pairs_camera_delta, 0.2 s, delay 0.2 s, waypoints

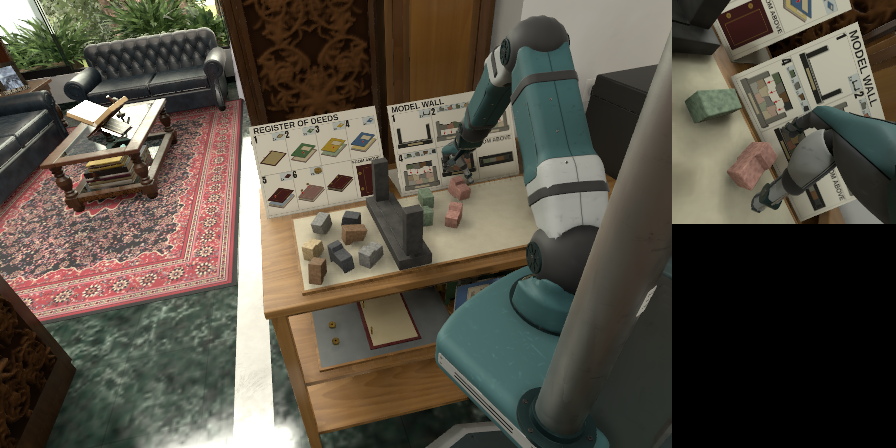R 379 -162 1222, 40 65 65, -40 -51 76, 96, tips 15 -11 123, 24 102 126, 6 105 125. Base. Camera 733, -11 -80 -59

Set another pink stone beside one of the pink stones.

position x=+6 y=+3 z=+3 rotation rx=+0.1 ry=+0.0 rz=-0.5 thumb thumb_x=+0 thumb_y=+0 thumb_z=+1 index index_x=+0 index_y=+3 index_z=-1 middle middle_x=+1 middle_y=+0 middle_z=+0 | base forward=+0 left=+0 turn_left=+0.0
